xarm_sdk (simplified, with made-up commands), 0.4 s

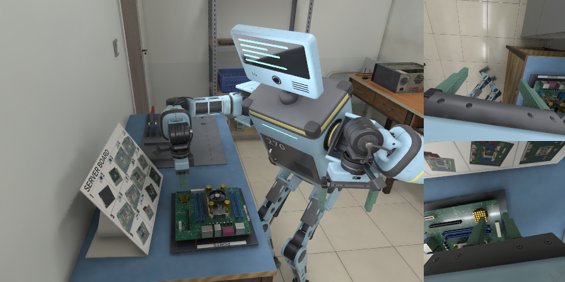R 544 -140 88, 0 1 -100, -52 -86 -1, 38. L 380 379 225, -1 0 -100, 71 -71 -1, 110. Base. Camera 1036 612 751, -57 -67 -48, -76 65 -1
right.set_servo_cartesian([544.0, -140.1, 88.0, -179.6, 0.3, -31.2])
right.set_gripper_position(292)
left.set_servo_cartesian([380.5, 379.3, 224.9, -179.4, 0.3, 45.0])
left.set_gripper_position(850)
base.move(0.0, 0.0, 0.0)

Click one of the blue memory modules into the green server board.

right.set_servo_cartesian([495.1, -231.5, 100.0, -179.8, 0.5, -18.7])
left.set_servo_cartesian([380.4, 379.1, 225.0, -179.4, 0.2, 45.0])
